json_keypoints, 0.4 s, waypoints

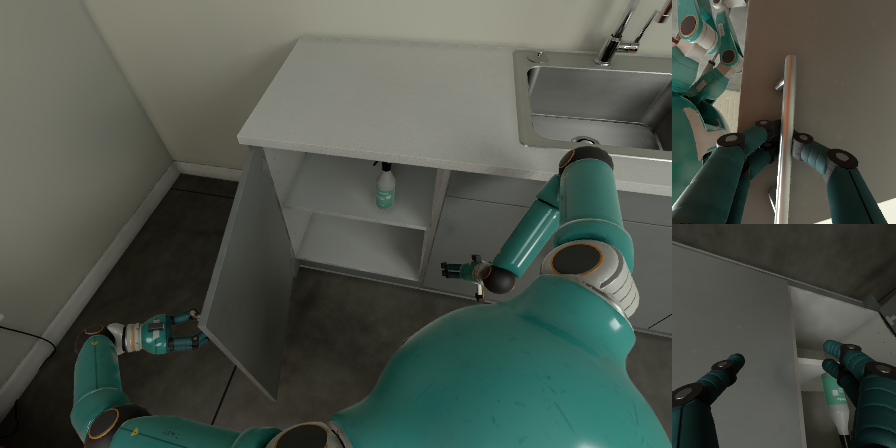R 360 -370 599, 57 -26 -78, 41 91 0, 86, tips 0 -52 145, 12 51 147, -12 51 147. L 503 330 753, -22 -90 -37, 97 -23 -2, 0, tips 0 6 144, 12 -2 144, -12 3 143. Camera 43 187 1558, 55 -26 -79, -51 -86 -7
{"right": {"points": [292.0, -339.5, 693.2, 338.5, -418.6, 599.4, 381.8, -321.8, 599.2], "thumb": [0.0, -52.4, 145.4], "index": [11.5, 50.7, 146.9], "middle": [-11.5, 50.7, 146.9]}, "left": {"points": [530.0, 439.0, 796.4, 513.2, 328.2, 752.4, 493.7, 332.8, 752.8], "thumb": [0.0, 5.7, 143.7], "index": [11.5, -1.7, 144.1], "middle": [-11.5, 2.7, 142.5]}}

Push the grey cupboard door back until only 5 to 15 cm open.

{"right": {"points": [289.3, -343.4, 693.8, 335.0, -422.5, 599.5, 378.3, -325.4, 599.0], "index": [11.5, 51.0, 146.9], "middle": [-11.5, 50.5, 146.8]}, "left": {"points": [529.0, 441.4, 796.7, 512.7, 330.6, 752.4, 493.2, 335.2, 752.7], "thumb": [0.0, -16.4, 130.9], "index": [11.5, 11.9, 136.5], "middle": [-11.5, 11.3, 137.1]}}
